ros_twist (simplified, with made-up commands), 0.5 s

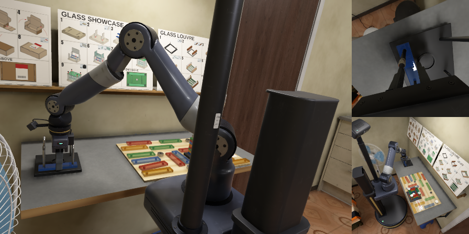R 422 384 31, 7 1 -100, 99 -8 7, 34. Base. Camera -428 488 463, 80 -54 -26, -52 -84 14

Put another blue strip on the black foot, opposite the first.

twist: {linear: {x: 0.000, y: 0.000, z: 0.041}, angular: {x: 0.00, y: 0.00, z: 0.00}}
gripper: {position: 0.039}
cmd_vel: {linear: {x: 0.000, y: 0.000}, angular: {z: 0.000}}
